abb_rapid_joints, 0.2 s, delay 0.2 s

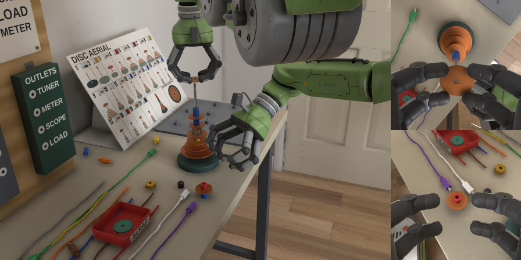R joints 2 -29 65 45 80 -92 22, 456 -18 85, 14 77 -62, 99 -16 3, 32, tips 18 -24 131, 18 24 130, -18 24 131, -18 -24 130. L joints -28 34 47 19 44 -124 127, 589 -67 228, 0 0 -100, -56 -83 0, 18, tips 18 18 131, 18 -15 131, -18 -14 131, -18 15 130. Torso joints 808. Base. Camera -74 488 520, 69 -57 -44, -65 -76 -4
T_ROB_R: MoveAbsJ [2.2,-29.3,64.5,44.7,80.0,-92.4,22.5], vmax, fine, tool0;
T_ROB_R: g_MoveTo 31.6;
T_ROB_R: Set_thumb [18.3,-23.5,130.9];
T_ROB_R: Set_index [18.4,24.0,130.1];
T_ROB_R: Set_middle [-18.4,23.9,130.6];
T_ROB_R: Set_ring [-18.4,-24.0,130.4];
T_ROB_L: MoveAbsJ [-27.5,33.8,47.0,19.3,43.6,-124.4,126.8], vmax, fine, tool0;
T_ROB_L: g_MoveTo 17.6;
T_ROB_L: Set_thumb [18.2,18.4,130.5];
T_ROB_L: Set_index [18.4,-15.2,131.2];
T_ROB_L: Set_middle [-18.4,-14.1,130.8];
T_ROB_L: Set_ring [-18.4,15.5,130.3];
Set_torso [808.1];
Set_base [0.0,0.0,0.0];

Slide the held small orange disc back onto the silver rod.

T_ROB_R: MoveAbsJ [2.2,-33.1,62.3,47.3,82.1,-82.7,20.3], vmax, fine, tool0;
T_ROB_R: Set_index [18.4,24.1,130.1];
T_ROB_R: Set_middle [-18.4,23.8,130.7];
T_ROB_L: MoveAbsJ [-27.4,33.8,46.9,19.4,43.6,-124.3,126.6], vmax, fine, tool0;
T_ROB_L: g_MoveTo 2.6;
T_ROB_L: Set_thumb [18.2,14.8,128.8];
T_ROB_L: Set_index [18.4,-9.3,128.7];
T_ROB_L: Set_middle [-18.4,-8.9,128.1];
T_ROB_L: Set_ring [-18.4,10.4,128.1];
Set_base [0.1,-0.1,0.0];
